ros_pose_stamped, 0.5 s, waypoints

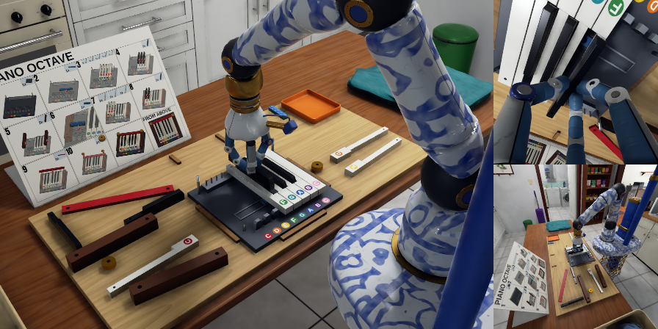R 445 112 100, 0 -6 -100, 2 100 -6, 7, tips 0 -17 147, 6 5 146, -9 5 145. Base. Camera -248 689 765, 62 -51 -59, -64 -76 -2
pose: {position: {x: 0.4451, y: 0.1116, z: 0.0997}, orientation: {x: 0.008, y: 0.999, z: -0.031, w: 0.002}}
gripper: {position: 0.0071}
thumb: {thumb_x: 0.0000, thumb_y: -0.0170, thumb_z: 0.1467}
index: {index_x: 0.0056, index_y: 0.0051, index_z: 0.1461}
middle: {middle_x: -0.0086, middle_y: 0.0053, middle_z: 0.1447}
base: {forward: 0.0000, left: 0.0000, turn_left: 0.000}

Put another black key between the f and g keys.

pose: {position: {x: 0.4443, y: 0.1042, z: 0.0931}, orientation: {x: -0.017, y: 0.999, z: -0.037, w: -0.001}}
gripper: {position: 0.0000}
thumb: {thumb_x: 0.0000, thumb_y: -0.0099, thumb_z: 0.1437}
index: {index_x: 0.0008, index_y: -0.0019, index_z: 0.1421}
middle: {middle_x: -0.0066, middle_y: 0.0023, middle_z: 0.1437}
base: {forward: 0.0000, left: -0.0002, turn_left: 0.000}
